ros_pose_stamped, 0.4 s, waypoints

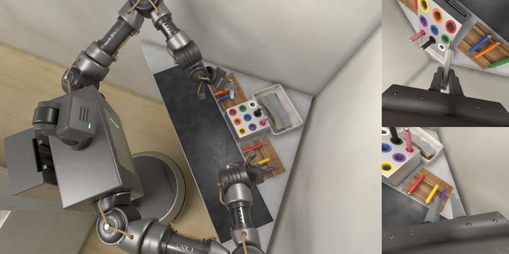R 588 -243 962, 71 6 -70, 54 -69 48, 25. L 621 109 1011, 67 -22 -71, -16 89 -43, 16. Base. Camera 308 -351 1969, 8 35 -93, 93 -37 -6
right_pose: {position: {x: 0.5882, y: -0.2433, z: 0.9616}, orientation: {x: 0.843, y: 0.374, z: 0.366, w: 0.124}}
right_gripper: {position: 0.0249}
left_pose: {position: {x: 0.6206, y: 0.1092, z: 1.0113}, orientation: {x: -0.153, y: 0.911, z: -0.176, w: 0.339}}
left_gripper: {position: 0.0159}
base: {forward: 0.0000, left: 0.0000, turn_left: 0.000}

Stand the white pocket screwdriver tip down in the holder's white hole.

right_pose: {position: {x: 0.5944, y: -0.2494, z: 0.9328}, orientation: {x: 0.908, y: 0.172, z: 0.377, w: 0.062}}
left_pose: {position: {x: 0.6696, y: 0.0621, z: 1.0137}, orientation: {x: 0.060, y: 0.921, z: -0.121, w: 0.365}}
left_gripper: {position: 0.0102}
base: {forward: -0.0002, left: 0.0000, turn_left: 0.000}
